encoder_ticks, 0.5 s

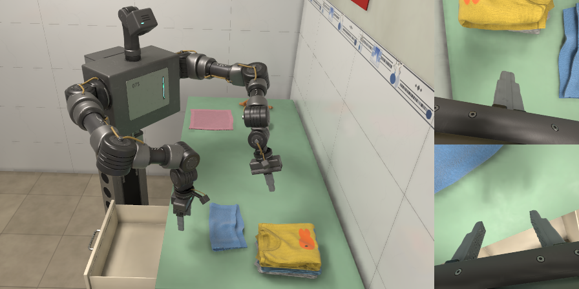R joints 90 23 -109 102 -71 -5 -38, 492 -170 861, 0 0 -100, 44 -90 0, 72. L joints 97 9 -109 72 -66 -8 -90, 682 107 951, 38 1 -93, -83 -44 -34, 0. Torso joints 754. Base. Camera 1227 -902 1838, -53 66 -53, 76 65 3
3066,2310,802,3212,1243,1996,1619,72,3149,2152,806,2872,1302,1952,1026,0,754,0,0,2048

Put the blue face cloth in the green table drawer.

3066,2308,802,3212,1242,1996,1621,72,3148,2153,807,2870,1305,1953,1024,0,754,0,0,2089
